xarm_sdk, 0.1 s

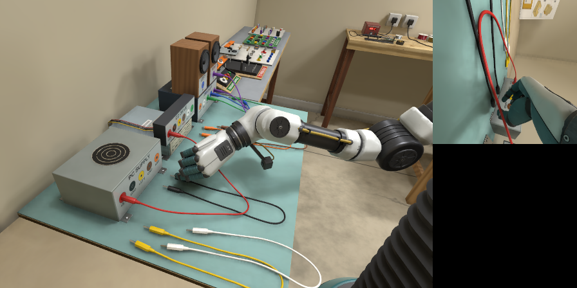R 678 -251 34, 76 -32 -56, 43 90 7, 8, tips 15 31 124, 15 63 125, 6 44 74, -10 40 66, -22 39 60. Base. Camera 677 229 464, -13 -80 -59, -99 11 6
arm.set_servo_cartesian([677.5, -250.7, 33.5, 173.1, 55.6, 148.9])
arm.set_gripper_position(70)
arm.move_thumb(15.0, 30.5, 124.2)
arm.move_index(15.3, 63.3, 125.3)
arm.move_middle(6.1, 43.6, 74.3)
arm.move_ring(-9.9, 40.0, 66.0)
arm.move_little(-21.6, 38.6, 59.7)
base.move(0.0, 0.0, 0.0)

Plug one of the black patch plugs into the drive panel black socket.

arm.set_servo_cartesian([677.3, -250.8, 14.6, 173.2, 55.6, 148.9])
arm.set_gripper_position(67)
arm.move_thumb(15.2, 30.6, 124.2)
arm.move_index(15.2, 63.1, 125.3)
arm.move_middle(5.7, 43.6, 74.3)
arm.move_ring(-9.9, 40.3, 65.6)
arm.move_little(-21.0, 39.5, 58.9)
base.move(0.2, -0.1, 0.0)
